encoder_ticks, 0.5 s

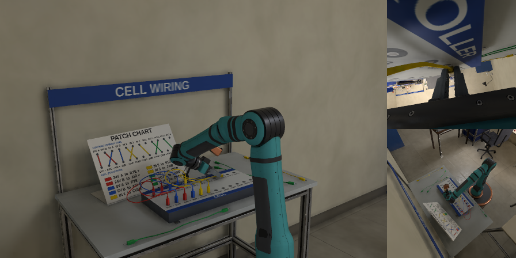R joints 0 3 115 -54 85 122, 597 -183 61, -22 -81 -55, 97 -26 0, 11. Camera -681 878 694, 79 -57 -24, -59 -81 -2
2052,2086,3361,1432,3020,3437,11

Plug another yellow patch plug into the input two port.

2062,2071,3322,1491,3037,3400,0
